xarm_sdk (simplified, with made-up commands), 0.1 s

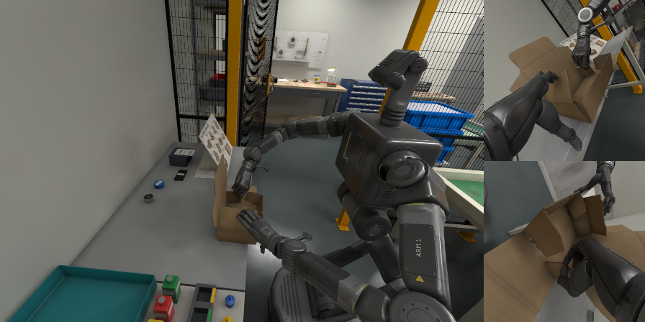R 495 -115 850, 46 7 -88, -15 99 0, 0, tips 18 36 106, 19 50 108, 7 45 63, -10 43 56, -22 42 51. L 410 133 879, 36 -43 -83, -53 64 -56, 96, tips 15 23 116, 22 -129 107, 4 -131 108, -13 -131 104, -31 -125 84. Base. Camera 450 715 1523, 3 -87 -49, -100 -6 5
right.set_servo_cartesian([494.6, -115.1, 849.6, 179.9, 28.0, -171.4])
right.set_gripper_position(0)
right.move_thumb(17.6, 36.4, 105.6)
right.move_index(19.3, 50.4, 107.6)
right.move_middle(6.7, 45.1, 62.7)
right.move_ring(-9.9, 42.9, 55.8)
right.move_little(-21.8, 42.0, 50.7)
left.set_servo_cartesian([409.6, 133.1, 878.6, -145.9, 0.0, -140.4])
left.set_gripper_position(850)
left.move_thumb(15.2, 23.3, 116.3)
left.move_index(21.5, -129.4, 107.3)
left.move_middle(3.7, -130.6, 107.9)
left.move_ring(-12.6, -130.7, 104.4)
left.move_little(-30.6, -124.7, 83.5)
base.move(0.0, 0.0, 0.0)

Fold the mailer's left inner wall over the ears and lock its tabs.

right.set_servo_cartesian([493.8, -115.0, 846.2, 180.0, 27.7, -171.2])
right.set_gripper_position(4)
right.move_thumb(17.8, 49.4, 99.5)
right.move_index(23.3, 35.4, 94.7)
right.move_middle(6.7, 44.3, 63.3)
right.move_ring(-10.0, 43.2, 55.7)
right.move_little(-21.0, 41.1, 51.3)
left.set_servo_cartesian([416.3, 144.1, 878.8, -145.9, 0.0, -150.4])
left.move_thumb(15.3, 23.1, 116.4)
left.move_index(22.2, -127.5, 108.4)
left.move_middle(3.7, -130.6, 107.8)
left.move_ring(-12.6, -130.7, 104.3)
left.move_little(-30.1, -124.3, 83.8)
base.move(-0.1, 0.1, 0.0)
